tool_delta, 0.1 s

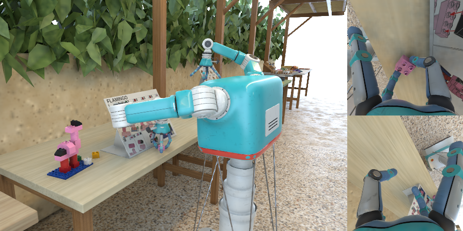R 206 163 1694, -3 100 1, -33 0 -94, 48, tips 0 -31 123, 96 0 109, 0 31 123, -96 0 109. L -55 465 1236, 0 100 1, -100 0 -4, 29, tips 0 22 124, 95 0 110, 0 -21 124, -96 0 108. Base. Camera 482, 0 24 97, 100 -1 0

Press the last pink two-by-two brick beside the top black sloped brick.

R500500500500500500499t500500500i500500500m500500500r500500500 L501501489500499501483t500490495i496500503m500516492r505500504
